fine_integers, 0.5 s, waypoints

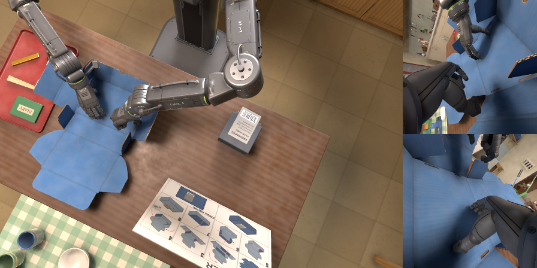R 537 -111 13, 2 2 -100, 72 70 3, 81, tips 13 -9 103, 18 89 104, 2 90 105, -10 90 102, -23 88 86. L 564 47 92, 29 17 -94, -33 94 7, 26, tips 13 -13 91, 13 -67 92, 5 -37 62, -8 -34 56, -18 -33 50. Base. Camera 607 341 1047, -12 -5 -99, -41 91 1
53678,-11101,1289,12165,28814,399,8060,1310,-947,10263,1770,8895,10400,232,8975,10510,-1050,8971,10248,-2335,8772,8581,56390,4728,9230,-4569,27753,1775,2639,1307,-1268,9139,1293,-6653,9233,546,-3681,6212,-827,-3373,5570,-1795,-3310,4952,0,0,0

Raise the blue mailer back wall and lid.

53666,-11449,-76,12516,28869,-28,7128,1821,-649,10264,1763,8887,10402,-310,8547,10711,-1047,8968,10251,-2340,8758,8592,57724,3533,14145,-9932,28498,424,4179,1268,-256,9832,1271,-7550,9857,547,-3682,6222,-829,-3363,5500,-1736,-3315,4990,-4,-5,-5
